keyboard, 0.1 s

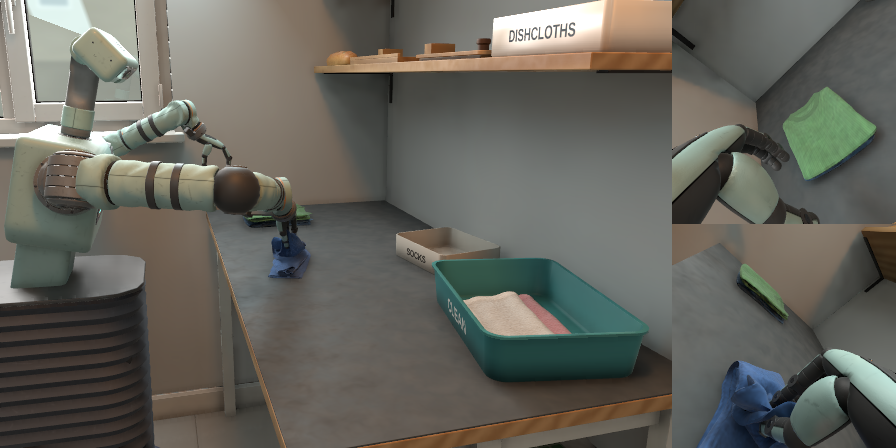R -122 418 1515, 5 97 23, 23 -23 95, 2, tips 12 21 104, 17 35 103, 4 35 104. L -382 290 1924, 0 100 0, -89 0 -46, 56, tips 12 -5 105, 18 -74 105, 4 -74 105. Base. Camera 1272, 0 24 97, 100 0 0

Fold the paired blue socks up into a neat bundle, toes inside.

R> d4 f4 s6 i1 e1 x2
